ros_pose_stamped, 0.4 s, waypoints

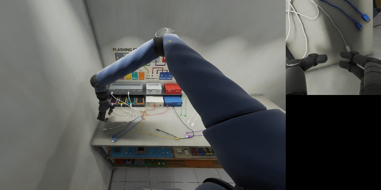R 683 206 95, -1 8 -100, -88 48 5, 32, tips 0 -28 159, 15 27 160, -15 26 160. Base. Camera 142 -15 760, 75 -12 -65, -15 -99 0
pose: {position: {x: 0.6827, y: 0.2060, z: 0.0948}, orientation: {x: -0.509, y: 0.860, z: 0.038, w: 0.016}}
gripper: {position: 0.0316}
thumb: {thumb_x: 0.0000, thumb_y: -0.0276, thumb_z: 0.1585}
index: {index_x: 0.0152, index_y: 0.0267, index_z: 0.1602}
middle: {middle_x: -0.0152, middle_y: 0.0264, middle_z: 0.1601}
base: {forward: 0.0000, left: 0.0000, turn_left: 0.000}

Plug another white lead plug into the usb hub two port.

pose: {position: {x: 0.6331, y: 0.2123, z: 0.0560}, orientation: {x: -0.702, y: 0.712, z: 0.008, w: 0.000}}
gripper: {position: 0.0317}
thumb: {thumb_x: 0.0000, thumb_y: -0.0278, thumb_z: 0.1586}
index: {index_x: 0.0152, index_y: 0.0268, index_z: 0.1601}
middle: {middle_x: -0.0152, middle_y: 0.0265, middle_z: 0.1601}
base: {forward: 0.0001, left: 0.0000, turn_left: 0.000}
